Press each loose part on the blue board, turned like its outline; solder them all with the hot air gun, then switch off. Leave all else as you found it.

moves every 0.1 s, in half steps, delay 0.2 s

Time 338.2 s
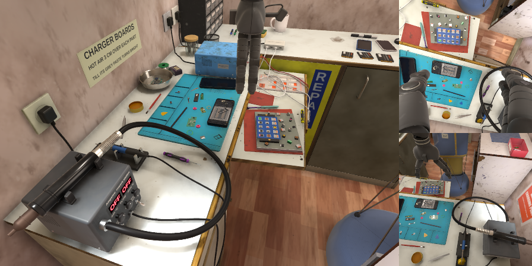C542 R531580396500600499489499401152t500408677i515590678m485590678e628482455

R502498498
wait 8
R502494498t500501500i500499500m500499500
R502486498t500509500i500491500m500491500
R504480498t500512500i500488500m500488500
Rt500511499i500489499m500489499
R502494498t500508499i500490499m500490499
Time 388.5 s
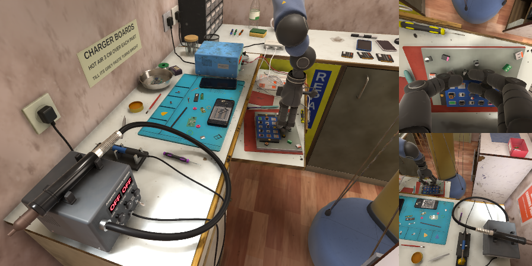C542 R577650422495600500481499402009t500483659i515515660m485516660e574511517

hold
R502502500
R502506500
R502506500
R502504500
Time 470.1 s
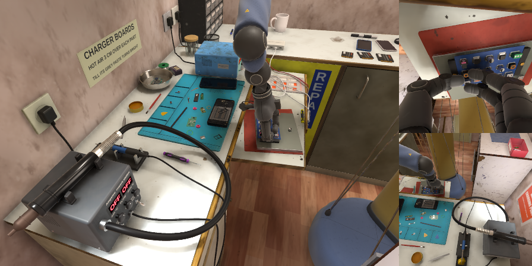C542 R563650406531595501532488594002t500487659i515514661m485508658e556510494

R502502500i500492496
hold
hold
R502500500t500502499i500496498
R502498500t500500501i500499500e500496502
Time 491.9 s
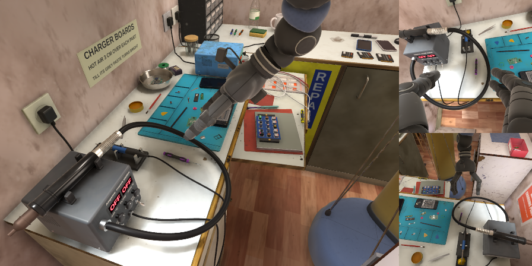C542 R500591352433574507534522591112t500432677i515566679m485567678e534480440

R428548430533484527500e507544369
R429564434533482517500e510552395
R436580441532482507500e511554417
R448578456526482500500
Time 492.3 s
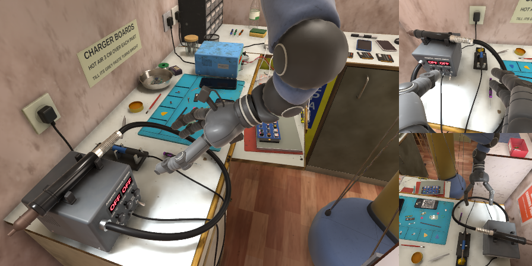C542 R485597338420558513522508597112t500432677i515566679m485567678e534483408

R465576469522484497500
R477560481516488497500e508542476
R488542488510492498500e504548501
R495524495506494499500e500536514
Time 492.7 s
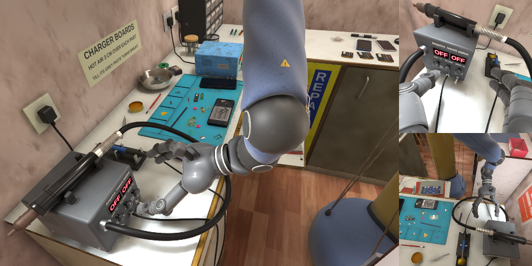C542 R471615326416552515508484598112t500432677i515566679m485567678e537493393

hold
hold
R504498499
hold
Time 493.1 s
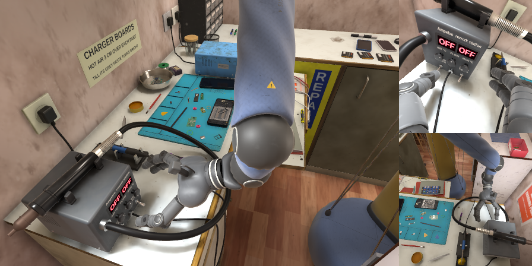C542 R469622324415551514504479598112t500432677i515566678m485567678e537499393

hold
R502498500
hold
R502498498
R499506494
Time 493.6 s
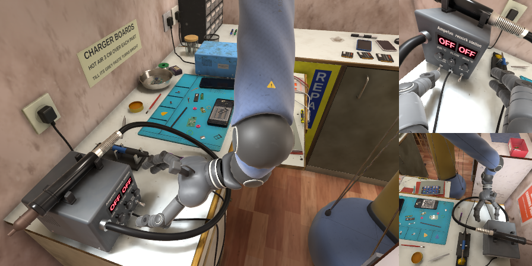C542 R469622324415552514504479598112t500432677i515566678m485567678e537499394

R496516488
R493524483e507536493
R489528480500502500500e508550499
R485526484e507540495
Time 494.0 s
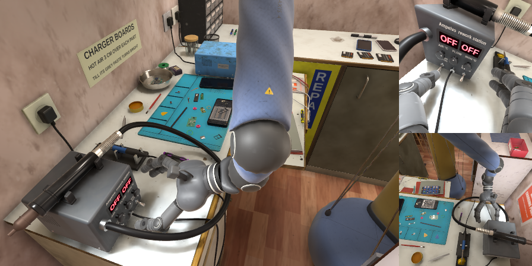C542 R468625323415552514504479598112t500432677i515566678m485567678e538501392

R483516484
R484508488
R485504496
R486504502
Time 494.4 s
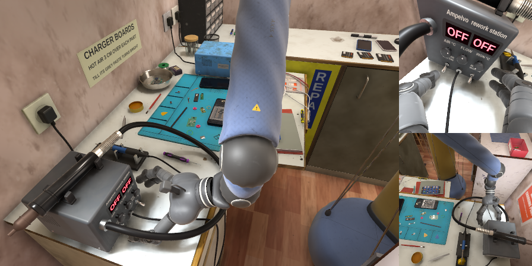C542 R464630319416552515505479598112t500432677i515566678m485567678e539509391

R489506506
R493504505
hold
hold
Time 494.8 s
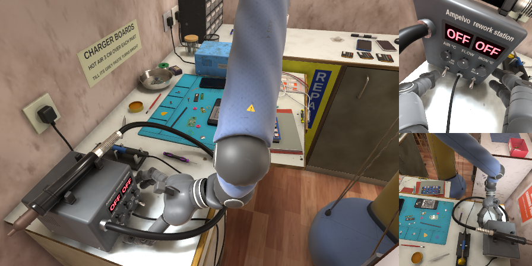C542 R461631319416552514504480598112t500432677i515566678m485567678e539508390

hold
Rt500507500i500496500m500496500
Rt500513500i500489500m500489500
Rt500513500m500489500
R502502502t500499500i500501500m500501500
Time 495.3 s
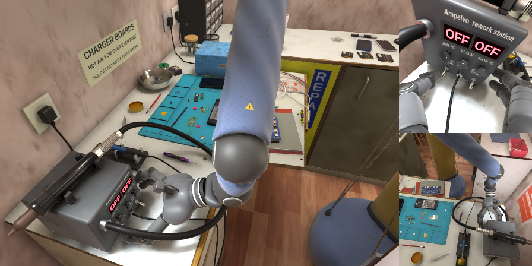C542 R460631319416552513504481598112t500432677i515566678m485567678e539508391

Rt500504501i500496500m500500501
Rt500511500i500490500m500495500
Rt500516500i500486500m500488500
Rt500516500
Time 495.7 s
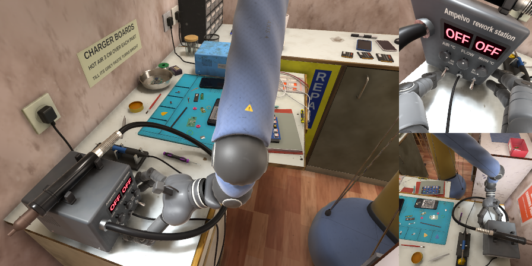C542 R460631319415552514504481598101t500438676i515563678m485560679e539508391

Rt500520499i500481499m500489499
Rt500520499i500480499
Rt500521499
hold
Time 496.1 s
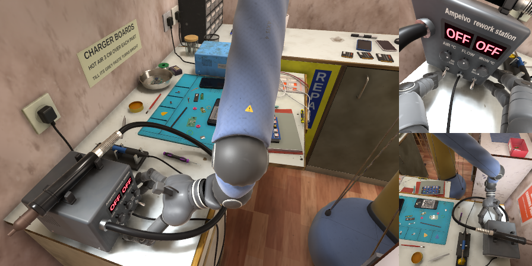C542 R460631319415552514504481598095t500439676i515562678m485553679e539508391

R502498502502500500500
R502498502498500498500
R502496502496500499500
R502494502496500499500
R502492502494500501500
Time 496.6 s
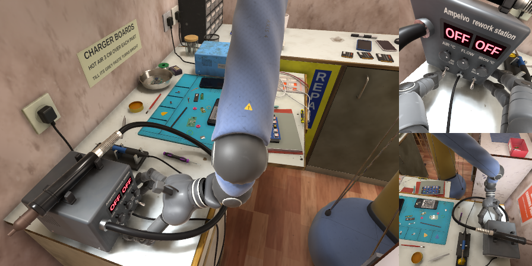C542 R460631319416552513504482598095t500439676i515561678m485552678e539508391

R502492502492500501500
R502492500492500499500
R502492500492500499500
R502492500492500499500
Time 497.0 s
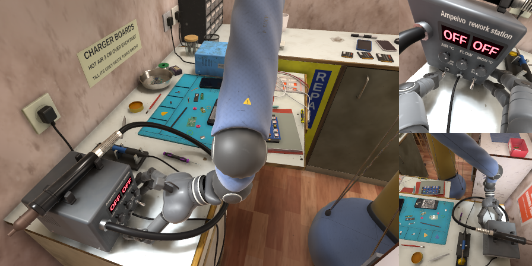C542 R460631319416553511504487599094t500440676i515560678m485552678e538507394

R502492500492500501500
R502492500492500501500
R502490500492500499500t500517499i500483500
hold
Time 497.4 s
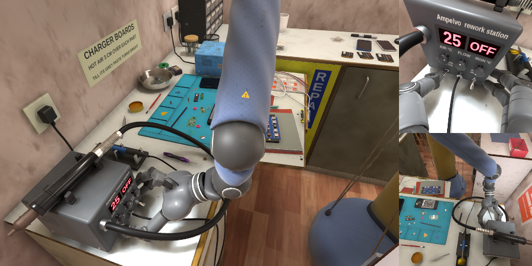C542 R460630319416553508504491600091t500442677i515559678m485553678e537506396

hold
R504492497t500511500i500489501m500493500
R506492497t500503500i500497500m500498500
R508492497496500501500t500499500i500501500m500501500
R510492496498500502500t500498500i500502500m500502500
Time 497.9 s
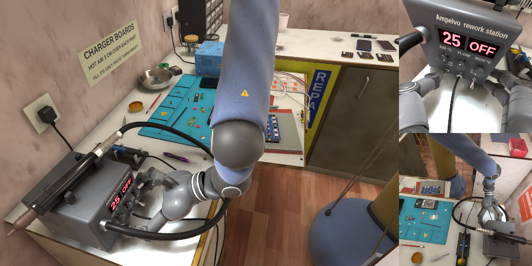C542 R460630319416554508504492600092t500441677i515559678m485553678e537505397

R514492496502500502500t500497500i500503500m500503500
R514494498508500501500t500497500i500504500m500505500
R514494498512500500500t500492500i500508500m500512500
R514494498512500500500t500494500i500505500
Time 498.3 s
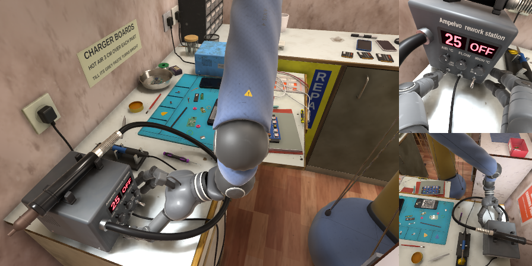C542 R462629319416553509504490599098t500438677i515562678m485555678e537505397

R514492500512500500500i500502500
R517490503510502500500
R524478512506502501500
R530468522
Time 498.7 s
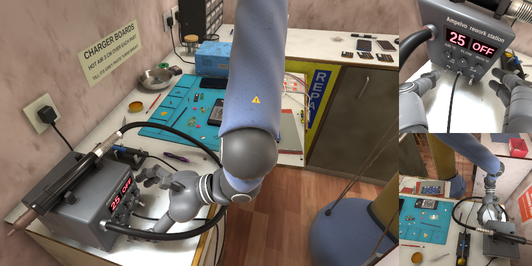C542 R464628319416552513504481598112t500432677i515567678m485566678e538507393

R526468522
R519478517502500500500
R511488508
hold
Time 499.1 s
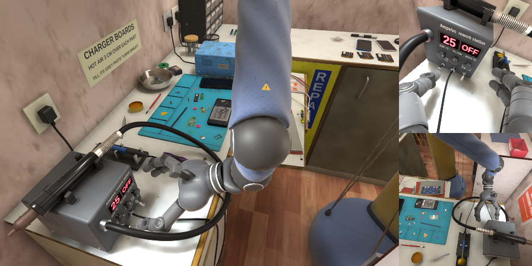C542 R470623324416552514504480598112t500432677i515567678m485566678e537505396

hold
hold
hold
hold
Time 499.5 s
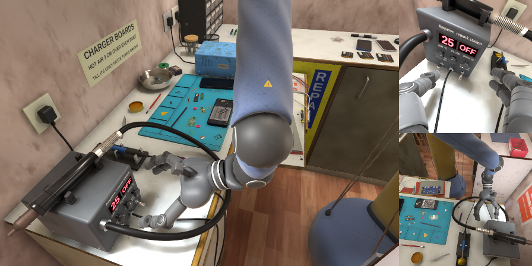C542 R470622324416552515504479598112t500432677i515567678m485566678e537504397

R504496499
R504494499
R504494499
hold
R504496499
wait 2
R504482499494504501500t500512500i500491500m500492500
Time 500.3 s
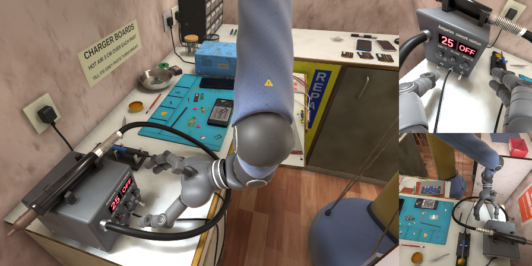C542 R470622324416552515504479598112t500432677i515567678m485566678e537504397

R506466499488508502500t500515500i500488500m500489500
R510442498479514505500i500488500m500489500
R512422498471518507500t500505500i500488500m500489500
R508408497462522506500i500488497m500488498e495462519
R503406495456528503500t500502500i500488493m500488494e494426501
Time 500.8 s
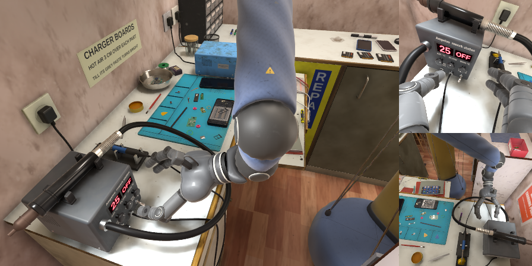C542 R471615324416552515510489599089t500445677i515557678m485557678e536503400

R499414494455528495500t500505500i500487487m500488488e494396499
R495426493457528487500t500511492i500494492m500494492e495406519
R489436496458528478500t500512489i500496493m500496493e495440545
R483444497458528476500t500511485i500498495m500497493e497440545
